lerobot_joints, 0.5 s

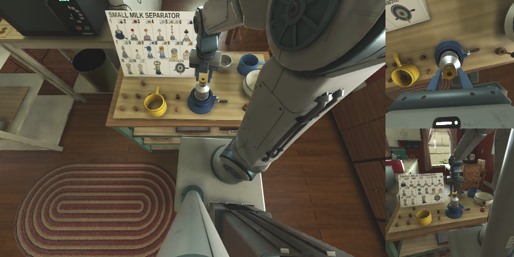R joints -51 5 -32 125 3 51 -155, 396 129 203, 0 -1 -100, -12 -99 1, 39. Torso joints 452. Base. Head 3 69. Camera -21 153 677, 36 2 -93, 5 -100 0
{"j1.pos": -51.3, "j2.pos": 5.0, "j3.pos": -31.6, "j4.pos": 125.0, "j5.pos": 3.0, "j6.pos": 51.0, "j7.pos": -155.3, "grip.pos": 36, "t1.pos": 452.3, "forward.pos": 0.0, "left.pos": 0.0, "turn_left.pos": 0.0, "pan.pos": 3.0, "tilt.pos": 68.8}

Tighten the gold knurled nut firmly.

{"j1.pos": -59.3, "j2.pos": 5.7, "j3.pos": -40.2, "j4.pos": 125.0, "j5.pos": 4.9, "j6.pos": 51.0, "j7.pos": -95.9, "grip.pos": 26, "t1.pos": 453.1, "forward.pos": 0.0, "left.pos": 0.0, "turn_left.pos": 0.0, "pan.pos": 3.0, "tilt.pos": 68.8}
